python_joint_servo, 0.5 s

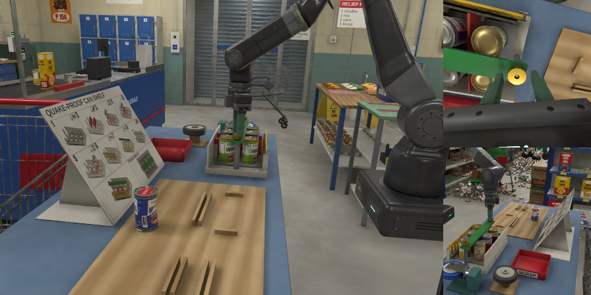R joints 10 38 86 0 56 154, 538 -150 150, 0 0 -100, -28 96 0, 45. Torso joints 503. Base. Camera 487 913 419, 9 -95 -29, -99 -11 4
arm.servo_j([0.173, 0.656, 1.502, -0.002, 0.982, 2.686])
arm.gripper.move(0.045)
torso.move(0.503)
base.move(0.000, 0.000, 0.000)

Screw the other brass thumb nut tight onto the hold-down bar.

arm.servo_j([0.160, 0.456, 1.540, -0.002, 1.145, 2.697])
arm.gripper.move(0.086)
